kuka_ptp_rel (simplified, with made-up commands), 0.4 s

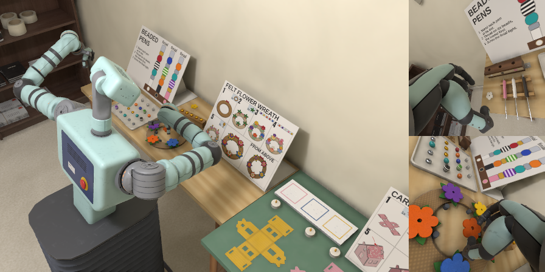R joints 85 13 -71 90 66 -76 68, 459 182 52, 1 2 -100, 64 77 3, 15, tips 13 19 91, 14 57 92, 5 37 60. L joints -34 77 67 101 101 -95 56, 342 650 225, 0 0 -100, -80 -60 0, 31, tips 13 -10 91, 13 -69 92, 5 -36 63. Torso joints 174. Base. Camera -312 -992 1253, 48 57 -66, 77 -64 0

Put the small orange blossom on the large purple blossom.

R: PTP_REL {A1 3.08, A2 -10.74, A3 0.17, A4 -12.09, A5 -1.57, A6 0.36, A7 1.32}
R: GRIP(13.6)
L: PTP_REL {A1 -0.02, A2 0.01, A3 0.02, A4 0.05, A5 0.00, A6 -0.03, A7 0.06}
L: GRIP(30.7)
